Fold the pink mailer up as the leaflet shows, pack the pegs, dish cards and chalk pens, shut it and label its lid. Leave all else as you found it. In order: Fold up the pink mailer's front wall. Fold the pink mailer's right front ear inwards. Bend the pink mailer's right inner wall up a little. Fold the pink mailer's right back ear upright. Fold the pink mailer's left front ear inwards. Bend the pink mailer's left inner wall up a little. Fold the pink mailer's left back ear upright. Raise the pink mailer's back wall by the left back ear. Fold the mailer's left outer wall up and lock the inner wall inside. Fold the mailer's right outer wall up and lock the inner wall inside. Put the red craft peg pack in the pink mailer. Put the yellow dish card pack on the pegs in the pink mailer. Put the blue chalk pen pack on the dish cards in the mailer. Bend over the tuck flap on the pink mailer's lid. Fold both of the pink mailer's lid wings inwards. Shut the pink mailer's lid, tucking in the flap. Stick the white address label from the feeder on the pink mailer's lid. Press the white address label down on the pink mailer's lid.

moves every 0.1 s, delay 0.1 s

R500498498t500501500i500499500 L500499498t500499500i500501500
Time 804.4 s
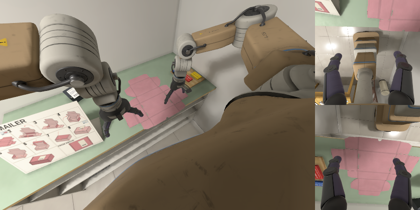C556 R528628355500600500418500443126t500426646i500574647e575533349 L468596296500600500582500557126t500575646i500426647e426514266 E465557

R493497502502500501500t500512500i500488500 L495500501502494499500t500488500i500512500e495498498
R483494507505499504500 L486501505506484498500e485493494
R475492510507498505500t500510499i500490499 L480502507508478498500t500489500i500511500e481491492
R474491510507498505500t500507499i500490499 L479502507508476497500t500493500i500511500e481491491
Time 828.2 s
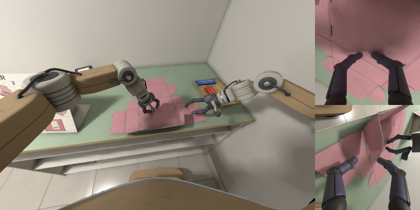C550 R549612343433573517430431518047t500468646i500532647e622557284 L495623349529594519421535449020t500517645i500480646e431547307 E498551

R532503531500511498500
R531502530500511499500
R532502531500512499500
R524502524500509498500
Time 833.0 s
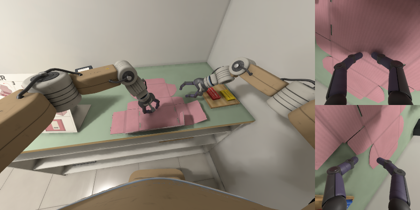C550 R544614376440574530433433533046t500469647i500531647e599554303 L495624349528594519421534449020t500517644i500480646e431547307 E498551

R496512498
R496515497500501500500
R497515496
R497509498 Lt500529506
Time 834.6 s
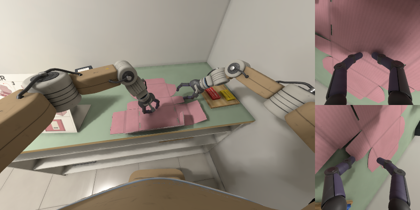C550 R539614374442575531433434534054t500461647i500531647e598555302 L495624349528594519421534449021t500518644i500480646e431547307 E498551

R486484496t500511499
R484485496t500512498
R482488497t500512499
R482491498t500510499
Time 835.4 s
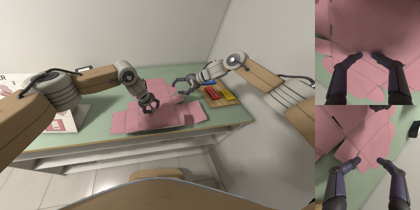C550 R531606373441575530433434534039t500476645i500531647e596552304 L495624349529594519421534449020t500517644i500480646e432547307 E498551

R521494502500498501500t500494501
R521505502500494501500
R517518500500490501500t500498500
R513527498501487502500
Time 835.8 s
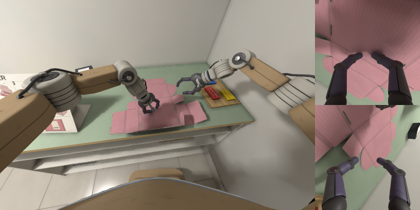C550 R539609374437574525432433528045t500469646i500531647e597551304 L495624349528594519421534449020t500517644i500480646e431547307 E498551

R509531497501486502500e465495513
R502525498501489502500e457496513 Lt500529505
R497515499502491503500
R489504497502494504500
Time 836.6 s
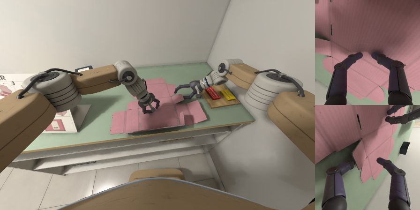C550 R534616372427567513434426512046t500468646i500531647e581550309 L495624349528594519421534449021t500518644i500480646e431547307 E498551

R478481494500499500500e502498500
R476485493e500502500
R473490493500498499500e493501501
R471497494500497498500
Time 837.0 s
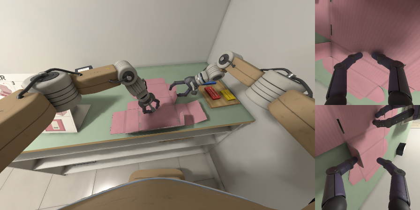C550 R525609370427568513433426511047t500467646i500531647e582549309 L495624349528594519421534449021t500518644i500480646e431547307 E498551

R471504494499496497500t500502500
R474511494499496497500
R477516495500497497500
R481519496
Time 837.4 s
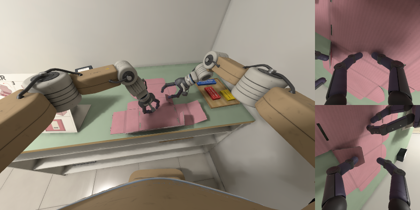C550 R512613368430571507429430508046t500469646i500531647e567547310 L495624349529594519421534449021t500518644i500480646e432547307 E498551

R487519497500500498500 Lt500527507
R492513498500500499500
R498503499
R508489499500501500500t500497501
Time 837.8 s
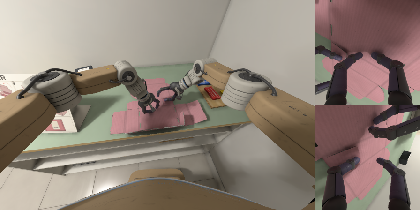C550 R509619368431572507428431507042t500472645i500531647e562550310 L495624349529594519421534449020t500517644i500480646e432547307 E498551

R517477500500502499500t500495501 Lt500528506
R525473499499505497500e540494502
R532475498499508495500
R537480499499510493500 Lt500529506
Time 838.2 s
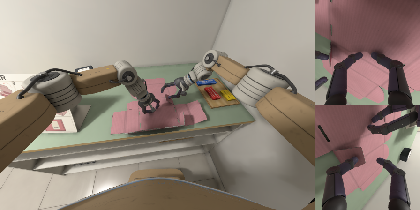C550 R519609369435575512426434514047t500468646i500531647e579548310 L495624349529594519421534449020t500517644i500480646e432547307 E498551

R537487498498511492500t500501500e536499493
R536490497498512492500e534493494
R534493496497512492500e528489493
R520496497498507495500
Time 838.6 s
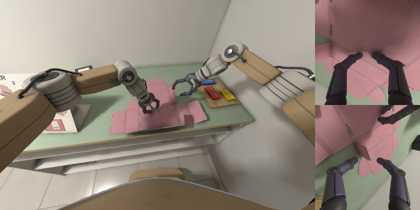C550 R533605368446582520422443527046t500469646i500531647e591548307 L495624349528594519421534449020t500517644i500480646e431547307 E498551

R507499498
hold
R499499499500500500500
hold
hold
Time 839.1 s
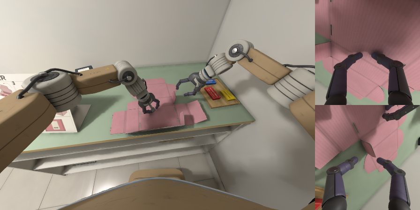C550 R537605368450584521422446531046t500469646i500531647e595546306 L495624349528594519421534449020t500517644i500480646e431547307 E498551

R494490480t500506500i500493500e516497494 L498498496
R488483462t500503499i500496499e526494491 L496482496
R479484460499499497500t500510498i500484496e509493497 L493471495t500524503
R467490468497497495500t500505500i500495500e486489507 L491465495501500498500t500508499i500494500
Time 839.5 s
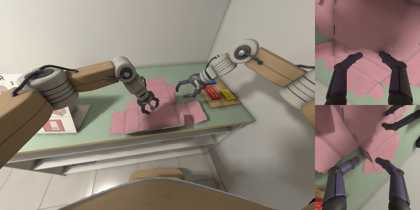C551 R533601358451584521422446532037t500473646i500526646e601544302 L494619347528594518421534449045t500542650i500480646e430545306 E498551

R455497479496496493500t500503501i500497501e464480516 L485468493502501497500t500500496i500482500
R450503488496496491500t500502501i500500502e448472519 L480472490503502495500t500498496i500480500
R451506492497496490500t500508498i500488497 L472477485504503493500t500497497
R459510493497496492500t500501500i500499500 L465482481504505491500t500498499i500492500e442504484
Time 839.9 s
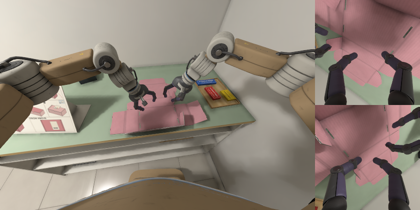C551 R512601350462591513413460529022t500480646i500519646e582535309 L485605343536591522423542453064t500543646i500462647e413540305 E498551

R468516494498497495500t500500501 L462485479505505489500e437505476
R477522496499499496500 L460488478505505489500e436510467
R485527497t500499500 L460490477505506489500e440512460
R491529499 L463492476505506489500
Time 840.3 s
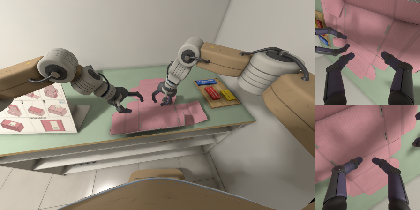C551 R502609349467594509410466528023t500480646i500520646e569536311 L471600336550583526427556461066t500542646i500459647e392542296 E498551

R495531499501500500500 L470497472505505489500
R497528499 L478504468505505488500
R499519499 L487512465505505489500
R500513499 L494518462505505489500
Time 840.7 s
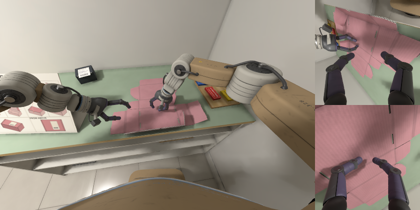C550 R500622349468594510410466528024t500479646i500520647e564543310 L459600324564571528435570472066t500542646i500459647e371547275 E498551

R501509499 L499522460504504489500
R501511498t500498502 L503525461504503490500
Rt500496503 L514525477503501493500
R499508499t500492504 L524524495501499496500
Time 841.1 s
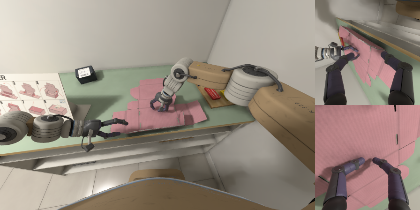C550 R500625350468594510410466528017t500486642i500520647e563546311 L461611308576559529445581480066t500542646i500459647e364554258 E498551

Rt500490505 L524518506
R498507499t500488506 L517509512500500499500
Rt500486506 L507500520500501500500e509503518
Rt500485507 L501493526500504500500e508495520
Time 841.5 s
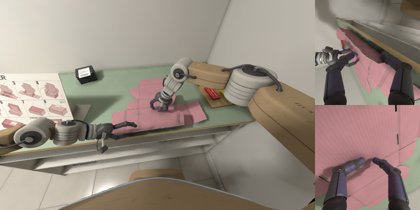C550 R500624350468594510410466528017t500486643i500520647e563545311 L468616312577557529447582479066t500542646i500459647e368561263 E498551

Rt500484507 L504490527500507500500
Rt500483507 L511489526500510500500
Rt500482506 L518490523500512500500
Rt500481506 L523491519501512501500
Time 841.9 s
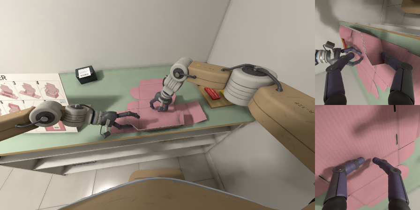C550 R500624350468594510410466528019t500485644i500520647e563545311 L472612324580557518445582487067t500542646i500459647e375559276 E498551

Rt500480506 L527494512501511501500
Rt500479506 L530497506500509500500
Rt500478506 L531500499500508500500t500498500
Rt500477506 L531502494500507501500
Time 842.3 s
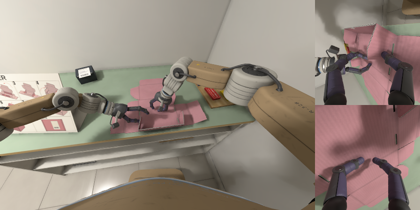C550 R499624350468594510410466528020t500484645i500520647e563545310 L483611327582557507443582495067t500542646i500459647e383560285 E498551

L528504488500506500500
L522505485501504500500
Rt500477505 L514504489501502500500
L504500496500500500500t500499500i500501500
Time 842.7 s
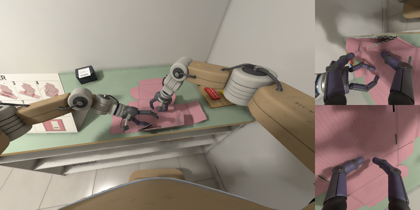C550 R499624350468594510410466528020t500483645i500520647e562545310 L494613322582557501443582500065t500541646i500459647e391562290 E498551

Rt500477505 L489495506500495501500t500495500i500507499
Rt500477505 L477491513500491502500t500490499i500514498
L470490510499489503500t500483497i500525495e478487489
L468492505499487505500t500481496i500526494
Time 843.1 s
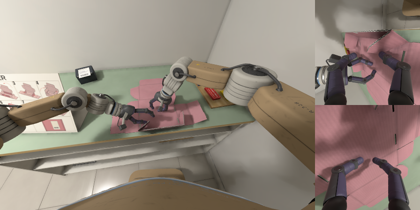C550 R499624350468594510410466528021t500482644i500520647e563545310 L486611326580559509441580493042t500531645i500472645e386560287 E498551

L470495498498486506500t500503501i500495502
L474497493498486507500
Rt500477506 L477499490498486508500
L477500490498486507500t500502501i500495501
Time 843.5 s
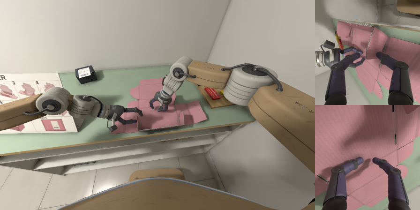C550 R499624350468594510410466528022t500482644i500520647e563545310 L474610325571567522437575480044t500532646i500472646e379557282 E498551

L474501498498487505500i500499500
L468503507498488504500
L464503515498489503500t500499500
L461503520499489501500
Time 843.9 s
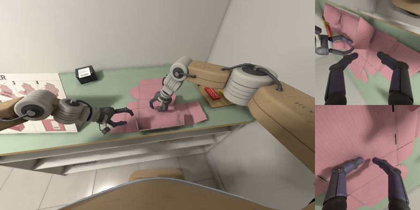C550 R499624350468594510410466528022t500482645i500520647e563545311 L461611326561572533437569465046t500532646i500469647e373554276 E498551

Rt500477505 L460504521499489501500
L460504521500489501500
L460503521500488501500
L463502519499489502500
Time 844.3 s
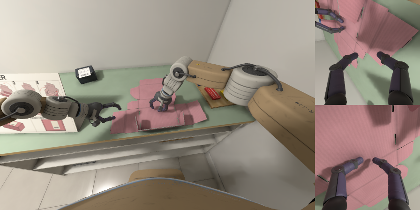C550 R499624350468594510410466528022t500482645i500520647e563545311 L443613336554573542443568454046t500532646i500469647e368552269 E498551

L478501511500494501500
L493500504
L500499500500499501500
hold
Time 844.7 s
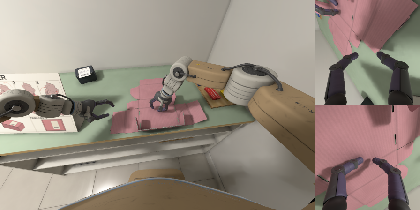C550 R499624350468594510410466528022t500482645i500520647e563545311 L435614340550574546446567450046t500532646i500469647e366551266 E498551

Rt500478505 L502499499500500500500
hold
L501500500
R502512498 L502506500e501500502
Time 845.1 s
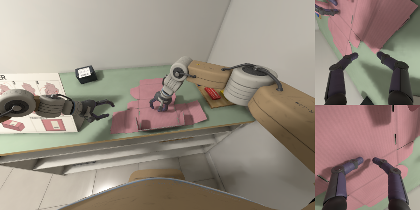C550 R499624350468594510410466528022t500482645i500520647e563545311 L435614340549574546446567449046t500532646i500469647e367551267 E498551

L504512500
R502512498 L504515501
L504515500
L503508500
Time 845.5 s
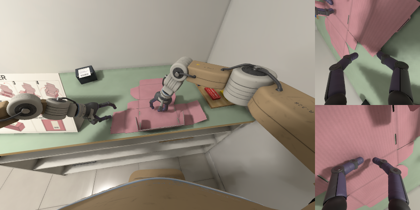C550 R499624350468594510410466528021t500482644i500520647e563545311 L436620341549574546446567449046t500532646i500469647e367552268 E498551

Rt500477506 L504501500
L506500500t500502500
L509500500
L512500500t500502501
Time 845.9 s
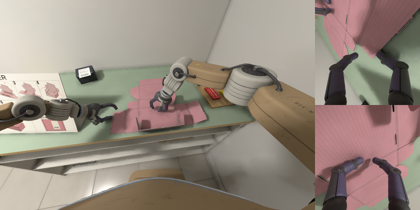C550 R499624350468594510410466528021t500482644i500520647e563545311 L437621341548574546446567449046t500531645i500469647e369554269 E498551

L514500500
L513498500
L512496499
L512492498
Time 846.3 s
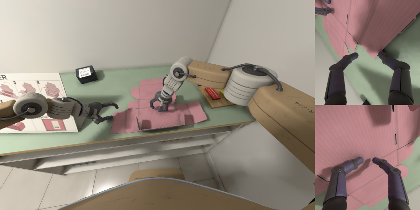C550 R500624350468594510410467528021t500482644i500520647e563545311 L438620342547575546444566449050t500536646i500469647e370553270 E498551

L512488498t500495500
L512484499t500491499
L513483499t500488499
L515483500t500486499
